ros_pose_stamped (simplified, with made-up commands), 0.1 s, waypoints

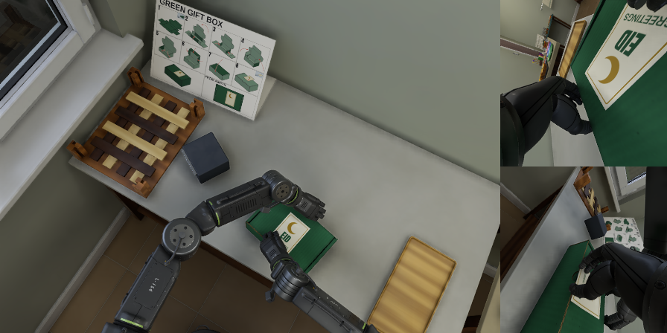R 511 45 86, 37 -8 -93, 34 94 5, 32, tips 16 17 104, 18 61 105, 3 61 105, -11 63 102, -23 64 92. L 674 15 63, 37 -5 -93, 15 99 0, 39, tips 11 -14 104, 17 -65 105, 3 -66 105, -10 -66 102, -23 -68 92. Base. Camera 263 -15 1316, 33 19 -93, 50 -87 0
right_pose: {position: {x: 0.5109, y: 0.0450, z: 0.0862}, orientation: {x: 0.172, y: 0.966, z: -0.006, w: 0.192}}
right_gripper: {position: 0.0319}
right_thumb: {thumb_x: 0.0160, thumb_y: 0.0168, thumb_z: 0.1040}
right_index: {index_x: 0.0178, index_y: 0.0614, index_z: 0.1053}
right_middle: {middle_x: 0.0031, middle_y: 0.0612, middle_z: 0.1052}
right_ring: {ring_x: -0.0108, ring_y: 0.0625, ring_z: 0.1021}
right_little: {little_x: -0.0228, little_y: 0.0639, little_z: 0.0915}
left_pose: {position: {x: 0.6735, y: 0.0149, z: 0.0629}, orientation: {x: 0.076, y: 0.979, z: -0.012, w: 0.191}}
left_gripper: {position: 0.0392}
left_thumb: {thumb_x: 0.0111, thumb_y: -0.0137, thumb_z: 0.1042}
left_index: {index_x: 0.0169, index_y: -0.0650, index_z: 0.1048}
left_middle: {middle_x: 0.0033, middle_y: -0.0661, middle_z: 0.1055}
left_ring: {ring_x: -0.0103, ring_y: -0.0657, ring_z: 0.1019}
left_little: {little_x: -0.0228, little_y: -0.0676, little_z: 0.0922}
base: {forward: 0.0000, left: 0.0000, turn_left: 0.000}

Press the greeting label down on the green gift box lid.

right_pose: {position: {x: 0.5122, y: 0.0434, z: 0.0821}, orientation: {x: 0.172, y: 0.967, z: -0.004, w: 0.187}}
right_gripper: {position: 0.0193}
right_thumb: {thumb_x: 0.0130, thumb_y: 0.0258, thumb_z: 0.1025}
right_index: {index_x: 0.0177, index_y: 0.0570, index_z: 0.1043}
right_middle: {middle_x: 0.0031, middle_y: 0.0591, middle_z: 0.1042}
right_little: {little_x: -0.0229, little_y: 0.0638, little_z: 0.0916}
left_pose: {position: {x: 0.6726, y: 0.0148, z: 0.0622}, orientation: {x: 0.077, y: 0.978, z: -0.013, w: 0.193}}
left_gripper: {position: 0.0408}
left_thumb: {thumb_x: 0.0147, thumb_y: -0.0132, thumb_z: 0.1043}
left_index: {index_x: 0.0183, index_y: -0.0659, index_z: 0.1053}
left_middle: {middle_x: 0.0034, middle_y: -0.0668, middle_z: 0.1053}
left_ring: {ring_x: -0.0103, ring_y: -0.0658, ring_z: 0.1019}
left_little: {little_x: -0.0228, little_y: -0.0677, little_z: 0.0922}
base: {forward: 0.0001, left: 0.0000, turn_left: 0.000}
